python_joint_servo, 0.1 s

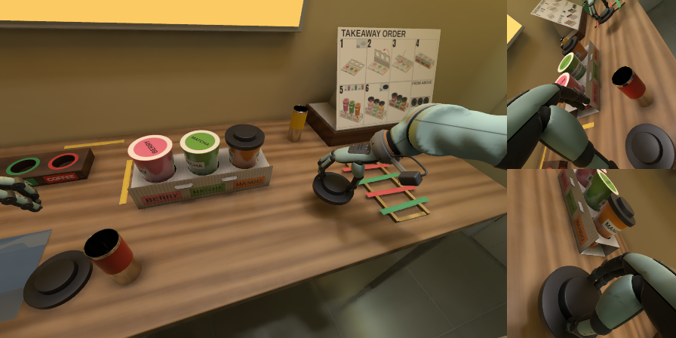R joints 126 111 -117 124 120 -49 2, 453 -326 90, 0 -1 -100, 77 64 0, 50, tips 12 8 105, 18 70 105, 4 69 105. L joints 48 80 -2 123 137 -99 24, 425 244 174, 0 0 -100, -50 87 0, 81, tips 13 14 101, 18 -92 102, 4 -93 104. Torso joints 164. Base. Head -17 31. Camera 200 -27 431, 68 -25 -69, -29 -96 7
right.servo_j([2.200, 1.940, -2.049, 2.157, 2.086, -0.849, 0.034])
right.gripper.move(0.050)
right.move_thumb(0.012, 0.008, 0.105)
right.move_index(0.018, 0.070, 0.105)
right.move_middle(0.004, 0.069, 0.105)
left.servo_j([0.843, 1.402, -0.030, 2.140, 2.397, -1.730, 0.421])
left.gripper.move(0.081)
left.move_thumb(0.013, 0.014, 0.101)
left.move_index(0.018, -0.092, 0.102)
left.move_middle(0.004, -0.093, 0.104)
torso.move(0.164)
base.move(0.000, 0.000, 0.000)
head.move(-0.301, 0.539)

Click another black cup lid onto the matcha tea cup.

right.servo_j([2.262, 1.957, -1.947, 2.126, 2.216, -1.030, 0.095])
right.gripper.move(0.035)
right.move_thumb(0.013, 0.013, 0.104)
right.move_index(0.017, 0.068, 0.105)
right.move_middle(0.004, 0.068, 0.105)
left.servo_j([0.844, 1.401, -0.031, 2.139, 2.396, -1.731, 0.421])
left.move_thumb(0.013, 0.015, 0.102)
